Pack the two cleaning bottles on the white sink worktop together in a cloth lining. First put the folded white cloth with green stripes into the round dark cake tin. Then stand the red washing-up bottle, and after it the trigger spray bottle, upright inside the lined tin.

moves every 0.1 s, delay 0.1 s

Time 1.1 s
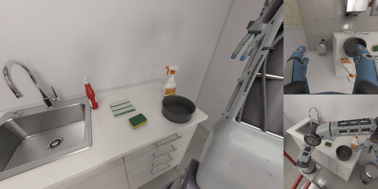C533 R629529376500600500409499459126t518426647i518574647m482574647r482426647e572487304

hold
R493503500t500504500i500496500m500496500r500504500
R483507501t500507500i500493500m500493500r500507500
R470511501t500510500i500490500m500490500r500510500
R459516502t500510500i500490500m500490500r500510500
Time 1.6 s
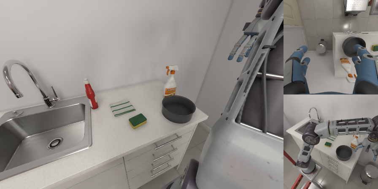C533 R624532376500600500409499459121t518431647i518568647m482568647r482432647e569485302

R451518502t500509500i500490500m500490500r500511500
R449519503t500507500i500489500m500489500r500511500
R449519502t500505500i500489500m500489500r500511500
R449519502t500505500i500489500m500489500r500511500
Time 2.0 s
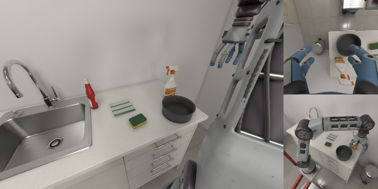C533 R603539377500600499409500459097t518443647i518556647m482556647r482445647e558480296

R449519502t500506500i500489500m500489500r500511500
R449520503500499501500t500507500i500489500m500489500r500511500
R449520503t500508500i500489500m500489500r500511500
R449519503t500509500i500495500m500495500r500504500
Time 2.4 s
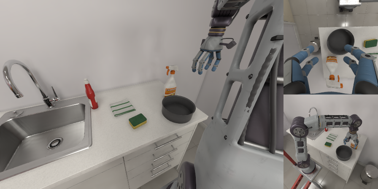C533 R581548378500600499409499459077t518450647i518543647m482543647r482458647e550477290

R449519502t500509500i500495500m500495500r500505500
R449519502501500500500t500509500i500496500m500496500r500504500
R449519503t500504500
R449520503t500505500
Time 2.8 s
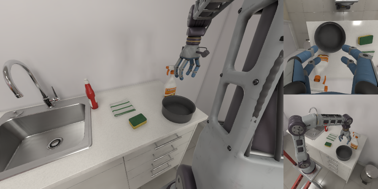C533 R559556379500600500409500459060t518461647i518537647m482537647r482464647e544476287

R449520503500499501500t500504499i500494499m500494499r500506499
R449519502t500511498i500485497m500485497r500515497
R449520502t500501500i500499500m500499500r500501500
R448519503i500505500m500505500r500495500
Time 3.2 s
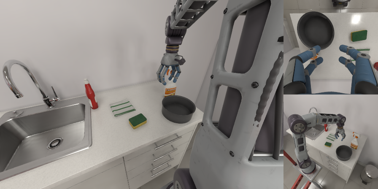C533 R537565380500600500409500458043t518468646i518527646m482527646r482473646e539476289

R448519503t500496501
R449519502i500505500m500505500
R449520502
R449520503
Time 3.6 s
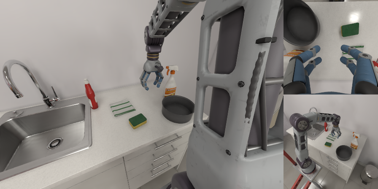C533 R515573381501600500409500458054t518465647i518535646m482535646r482465646e534478293

R449520503
R449519502500499501500
R449519502
R449519503
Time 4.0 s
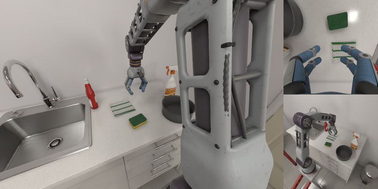C533 R493582382500600500410500457054t518465647i518535646m482535646r482465646e526481300

R449520503
R449520503
R450519502
R452518502
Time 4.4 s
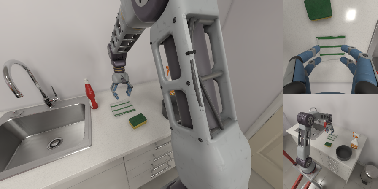C533 R471590384500600500410500457054t518465647i518535646m482535646r482465646e515487308

R461515501
R472511501
R485505501
R494502500
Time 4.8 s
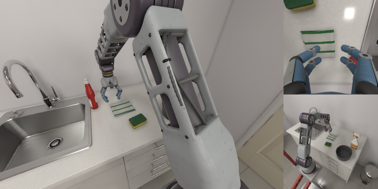C533 R456596384500600500410500457054t518465647i518535646m482535646r482465646e505493313

hold
hold
hold
R501507502500499500500
R501518505
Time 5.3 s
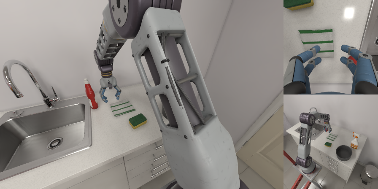C533 R455596384500600500410500457054t518465647i518535646m482535646r482465646e504493314

R502531507500499500500
R502540509501499500500
R502540508501499500500
R501531504
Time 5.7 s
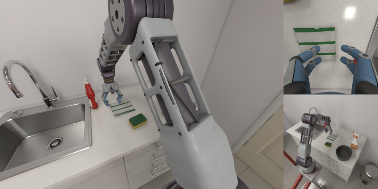C533 R456608387500600500410500456054t518465647i518535646m482535646r482465646e502497319

R501522501
R500518500
R500513500
R500507500
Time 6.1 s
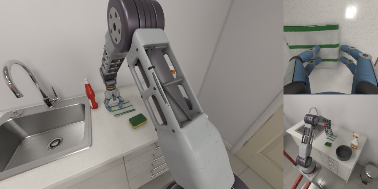C533 R456620388500600500411500455054t518465647i518535646m482535646r482465646e499502324

R500503500
R500503500t500501500r500500501
Rt500504500i500497500m500497500r500503500
Rt500505500i500495500m500495500r500504500
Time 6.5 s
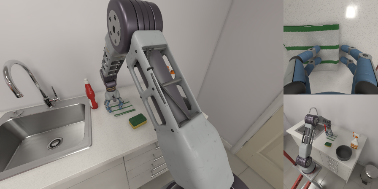C533 R456621388500600501411501455054t518465647i518535646m482535646r482465646e499502324

Rt500505500r500505500
Rt500505500i500495500m500495500
Rt500505500i500496500m500496500r500504500
R500502499t500505500i500496500m500496500r500504500
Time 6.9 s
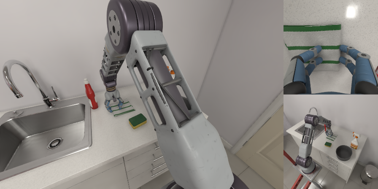C533 R456621388501600501411501455045t518469647i518530646m482530646r482469646e499502324

Rt500505500i500496500m500496500r500504500
Rt500505500i500496500m500496500r500504500
Rt500505500i500496500m500496500r500504500
Rt500505500i500496500m500496500
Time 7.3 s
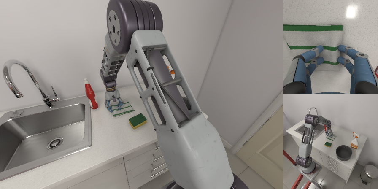C533 R456621388501600501411501455036t518474646i518526646m482526646r482472646e499502324

Rt500505500i500496500m500496500r500504500
Rt500504500i500496500m500496500
Rt500504500i500496500m500496500r500504500
Rt500504500i500496500m500496500r500503501
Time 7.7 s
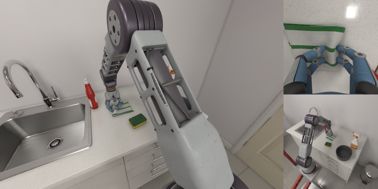C533 R456621388501600501411501455027t518479646i518522646m482522646r482476646e499502324

Rt500504500i500496500m500496500r500503501
Rt500504500i500496500m500496500r500504500
Rt500504500i500496500m500496500r500504500
Rt500504500i500495500m500495500r500504500
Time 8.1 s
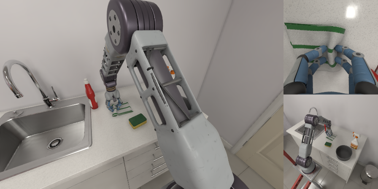C533 R456621388500600501411501455018t518483646i518518646m482518646r482480646e499502324

Rt500504500i500495500m500495500r500504500
Rt500504500i500495500m500495500r500504500
Ri500495500m500495500r500504500
Rt500503501i500495500m500495500r500504501
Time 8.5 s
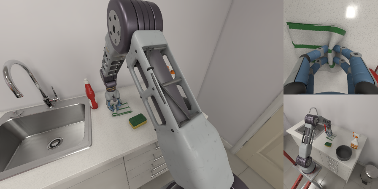C533 R456621388500600501411501455009t518488646i518513647m482513647r482484646e499502324

Rt500504501i500495500m500495500
Ri500494499m500494499r500504500
Rt500500499i500493499m500494499r500506499
Rt500499499i500492499m500493499r500507499
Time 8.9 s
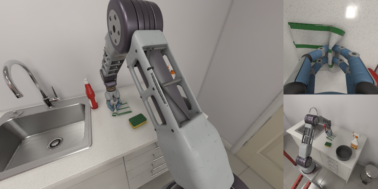C533 R456621388500600501411501455005t518490648i518510648m482509647r482487647e499502324

R500503500i500497499
R500502500t500509497i500488494m500488494r500512495
Rt500522489i500472482m500471482r500529484
Rt500531481i500459469m500459468r500541471
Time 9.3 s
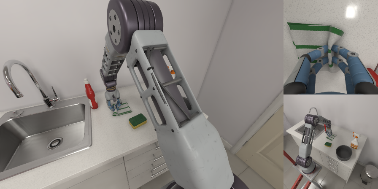C533 R456621388500600501411500455003t518489647i518508647m482508648r482489647e499502324

Rt500532479i500456465m500456465r500543468
Rm500457465
Rr500542469
hold
R500500500
R500494500t500527484i500461472m500462472r500537475
R500485500t500524486i500465476m500465476r500533479
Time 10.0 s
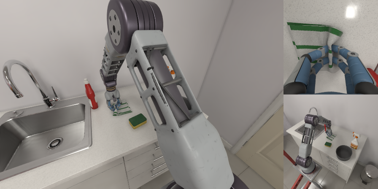C533 R456620388500600501411500455001t518491646i518508647m482507647r482490646e499502324

R501471499t500522488i500468479m500468479r500530482
R501459499t500521490i500470482m500471482r500528485
R502451500500501500500t500520490i500472483m500472483r500527485
R503449500499503500500t500519491i500473484m500473484r500525486
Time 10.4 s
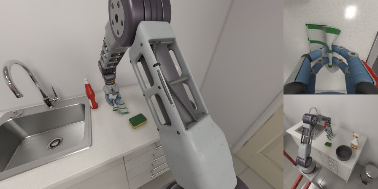C533 R456607388500600501411500455002t518490646i518508647m482507647r482490646e502498320

R509450499499507500500t500518491i500474485m500474485r500524487
R517452498500513500500m500475485
R527458497500516500500t500517492i500475486m500475486r500523488
R536465495500517500500m500476486
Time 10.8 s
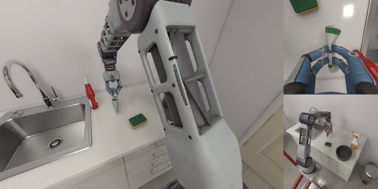C533 R461585387500600501405500468002t518490646i518508647m482507647r482490646e508491312

R544475495499517500500
R548484494499516500500
R550492494500514500500t501517492r500522489
R551496494500513499500i500476487m500476487
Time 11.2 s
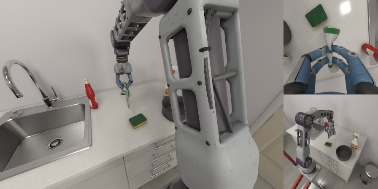C533 R480576385499600500400499492002t518490646i518508647m482507647r482490646e519484305

R552499494500513499500
R552501494500513500500
R552500494500512500500
R552500494499512499500
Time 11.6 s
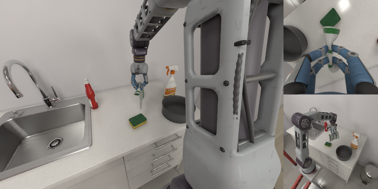C533 R503575382499600500401499511002t518490646i518508647m482507647r482490646e528480297

R552500493499513499500
R551500494500513499500
R551500494500513500500
R552499494500513500500
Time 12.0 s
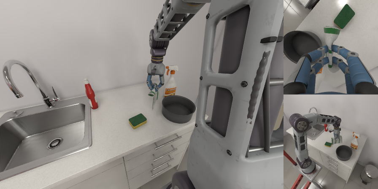C533 R525575379499600500404499529002t518490646i518508647m482507647r482490646e535478292

R552500494500512499500
R551501494500510499500
R551501494500509499500
R552501494500510499500
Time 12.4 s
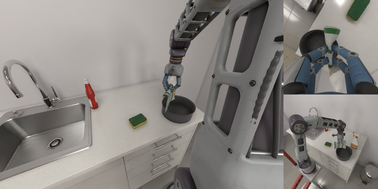C533 R547575377499600500411499545002t518490646i518508647m482507647r482490646e541477289

R549504494500511499500
R545508495500513500500
R533510496499511500500
R519509497499507499500
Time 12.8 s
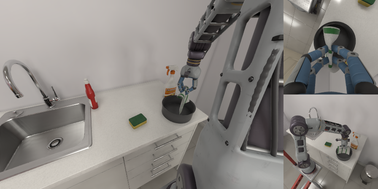C533 R568578374499600500420499560001t518490646i518508647m482507647r482490646e546477289

R508507499500504499500
hold
hold
hold
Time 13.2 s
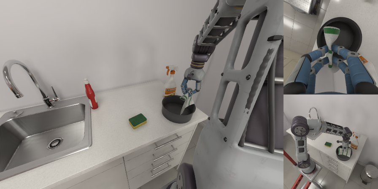C533 R571580374499600500423500563001t518490646i518508647m482507647r482490646e548477291

hold
hold
R500510500
R500522500
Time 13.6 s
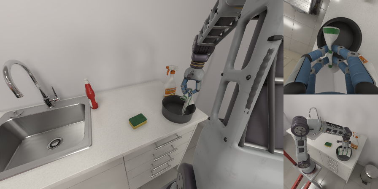C533 R571580374500600500423500563001t518490646i518508647m482507647r482490646e547477291

R500534501
R499539501
R495538505501500501500
R490531508
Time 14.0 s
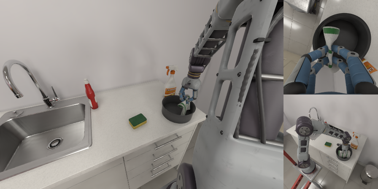C533 R571595374499600500423500563001t518490646i518508647m482507647r482490646e549479297

R486526512502500502500
R484524513502500503500
R483523514502500503500
R483522514503500502500
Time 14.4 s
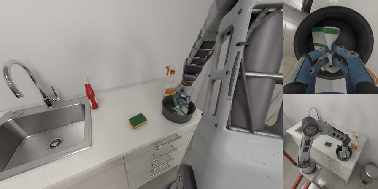C533 R564607379496600502423496563001t518490646i518508647m482507647r482490646e550483306

R484522514503500502500
R485521512502500503500
R488517509
R493512506501500501500t501516492m500477487
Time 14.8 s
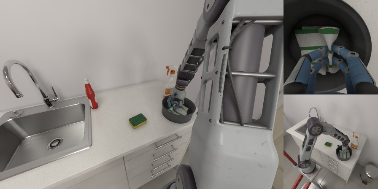C533 R558616385493600505423491563001t518490646i518508647m482507647r482490646e549487314

R497507503501500501500t501509495i500486492m500486492r500513493
Rt501495499i500504498m500504498r500497499
Rt501485501i500517500m500517500r500486501
Rt500483501i500519500m500520500r500483501
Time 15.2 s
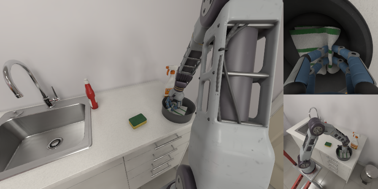C533 R556618386492599506423490563005t518488645i518509646m482509646r482489645e549488317

Ri500517501m500518501r500484501
Rt500495500i500507500m500508500r500493500
Rm500502500
Rm500499500r500501500
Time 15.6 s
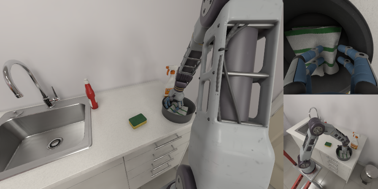C533 R556618386492599506423490563037t519473647i518527646m482527646r482474646e549488317

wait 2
R500489500t500497500i500503500m500504500r500496500
R500475500m500504500
R500461499t500497500i500503500
R498453500500501500500
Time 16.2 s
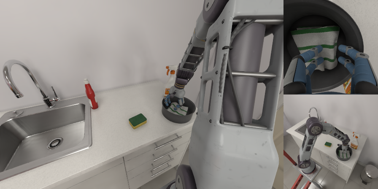C533 R556611386492599506423490563042t519471647i518529647m482529646r482471646e549486313

R493454500500506500500
R485461501499512501500t500498500i500502500m500502500r500498500
R474468502498516501500t500495500i500505500m500505500r500495500
R464473502498518501500t500492500i500509500m500508500r500492500
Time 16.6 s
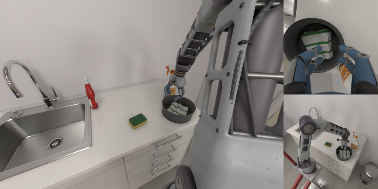C533 R552593386492599507431490572045t519469647i518530647m482531646r482469646e546481303

R455478502499518502500t500491500i500509500m500509500r500491500
R450482502499517502500i500507500
R447485503499516502500
R446487503499516502500
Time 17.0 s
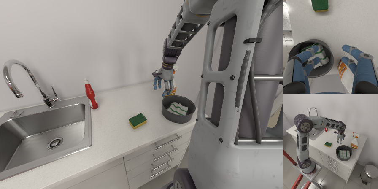C533 R532583387492599507452490587063t519460647i518539647m482539646r482461646e540479298

R446489503499517502500
R446489504499518502500
R446490503499518502500
R446489503499518502500
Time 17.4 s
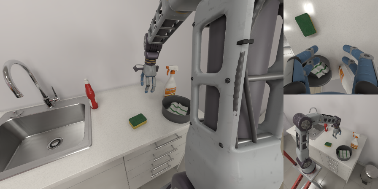C533 R509579389492599507476491597065t519460647i518540647m482540646r482460646e533480298

R446489503499518502500
R446489503498518502500
R446489503498518502500
R446489503499518502500
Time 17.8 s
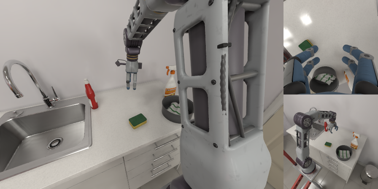C533 R485574390493599507503493600065t519460647i518540647m482540646r482460646e525482301

R446489503499518501500
R446489503499518502500
R446489504499518502500
R446488503499518502500
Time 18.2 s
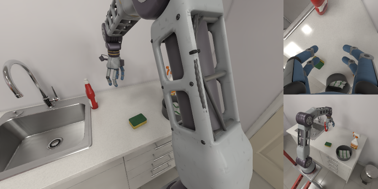C533 R462569391493599507529495595065t519460647i518540647m482540646r482460646e515486306

R446490503499518502500
R446489503499518502500
R446489503499518501500
R446489503499518501500
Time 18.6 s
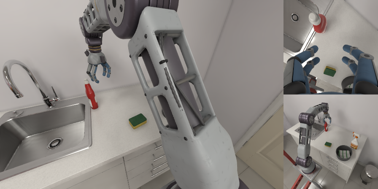C533 R439564393494600508554497584065t519460647i518540647m482540646r482460646e502493312

R448490503499517502500
R452491503499516502500
R463492502499513502500
R475495502499508501500
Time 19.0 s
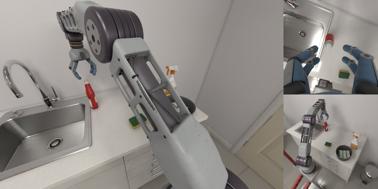C533 R417560394494600507573499568065t519460647i518540647m482540646r482460646e487506320

R489497501500504501500
R496500500
hold
hold
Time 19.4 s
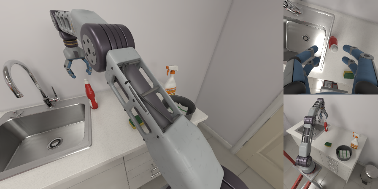C533 R413559394493599508577500564065t519460647i518540647m482540646r482460646e482513323

R506507500500502500500
R511515499500504500500
R511524500500504500500
R506532501500503500500
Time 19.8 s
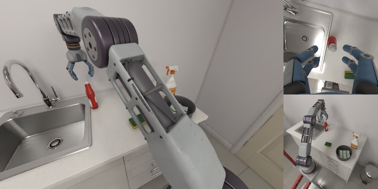C533 R415563394494599508579500561065t519460647i518540647m482540646r482460646e484510321

R501538503
R499538503
R498535503
R498528502
